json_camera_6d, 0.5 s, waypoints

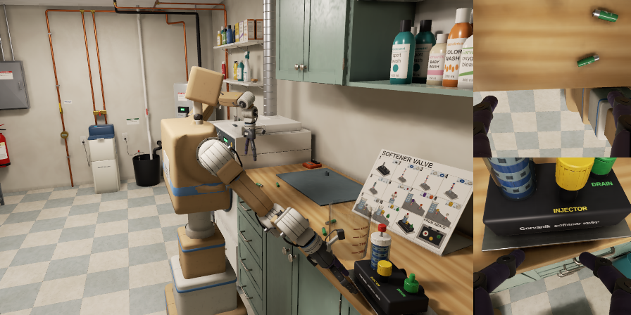R 316 346 997, 70 70 17, -2 26 -97, 64, tips 0 -40 146, 0 40 147. L 75 -13 1931, 2 97 26, 29 24 -93, 126, tips 0 75 146, 0 -74 147. Base. Camera 642, -2 -97 -26
{"right": {"position": [0.316, 0.346, 0.997], "rotation": [0.718, -0.669, -0.192, -0.020, 0.255, -0.967], "gripper": 0.064, "thumb": [0.000, -0.040, 0.146], "index": [0.000, 0.040, 0.147]}, "left": {"position": [0.075, -0.013, 1.931], "rotation": [0.956, -0.097, 0.276, 0.291, 0.240, -0.926], "gripper": 0.126, "thumb": [0.000, 0.075, 0.146], "index": [0.000, -0.074, 0.147]}, "base": [0.000, 0.000, 0.000]}

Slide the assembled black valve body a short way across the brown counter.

{"right": {"position": [0.332, 0.339, 0.978], "rotation": [0.683, -0.724, -0.101, 0.128, 0.254, -0.959], "gripper": 0.064, "thumb": [0.000, -0.040, 0.146], "index": [0.000, 0.040, 0.147]}, "left": {"position": [0.075, -0.013, 1.930], "rotation": [0.956, -0.096, 0.276, 0.292, 0.241, -0.926], "gripper": 0.126, "thumb": [0.000, 0.075, 0.146], "index": [0.000, -0.074, 0.147]}, "base": [0.000, 0.000, 0.000]}
